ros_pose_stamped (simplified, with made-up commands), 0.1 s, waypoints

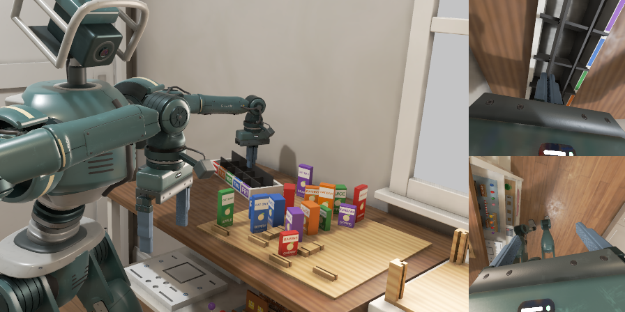R 364 -202 243, 0 0 -100, 0 -100 0, 110. L 160 749 68, 0 0 -100, -66 -75 0, 3. Base. Camera 798 -959 647, -36 88 -29, 92 39 4
right_pose: {position: {x: 0.3643, y: -0.2020, z: 0.2433}, orientation: {x: -1.000, y: 0.000, z: 0.000, w: 0.000}}
right_gripper: {position: 0.1100}
left_pose: {position: {x: 0.1599, y: 0.7490, z: 0.0675}, orientation: {x: 0.935, y: -0.355, z: 0.001, w: 0.000}}
left_gripper: {position: 0.0028}
base: {forward: 0.0000, left: 0.0000, turn_left: 0.000}

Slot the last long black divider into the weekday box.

left_pose: {position: {x: 0.1600, y: 0.7490, z: 0.0611}, orientation: {x: 0.935, y: -0.355, z: 0.001, w: 0.000}}
left_gripper: {position: 0.0000}
base: {forward: -0.0004, left: 0.0003, turn_left: 0.000}
